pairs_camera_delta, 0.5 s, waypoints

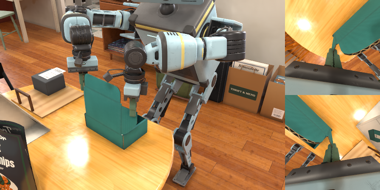R -234 -32 1053, -4 89 45, -96 9 -28, 2. L -33 59 904, -5 88 47, 12 -47 88, 2. Base. Camera 690, 0 -85 -52

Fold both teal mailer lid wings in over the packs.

R: position x=+19 y=+1 z=+7 rotation rx=-4.6 ry=+18.1 rz=+11.3 grip=-2 | L: position x=+3 y=-7 z=+19 rotation rx=-1.5 ry=-20.3 rz=-8.2 grip=-2 | base forward=+0 left=+0 turn_left=+0.0
